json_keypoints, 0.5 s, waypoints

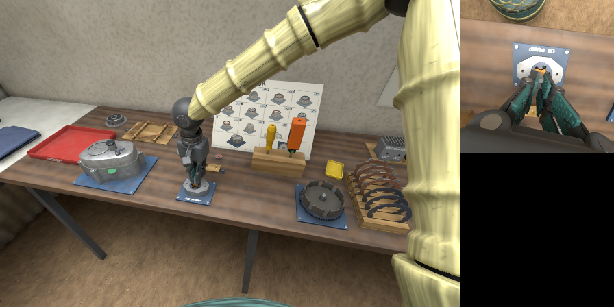R 611 51 72, -1 0 -100, 47 88 0, 9. Base. Camera 134 -9 570, 75 -8 -65, -11 -99 0
{"arm": {"points": [611.6, 51.1, 191.5, 604.1, 38.6, 71.5, 617.8, 64.0, 71.5]}, "base": [0.0, 0.0, 0.000]}

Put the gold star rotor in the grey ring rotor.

{"arm": {"points": [612.1, 52.7, 184.5, 606.7, 43.8, 64.5, 615.9, 61.8, 64.5]}, "base": [0.2, 0.0, 0.000]}
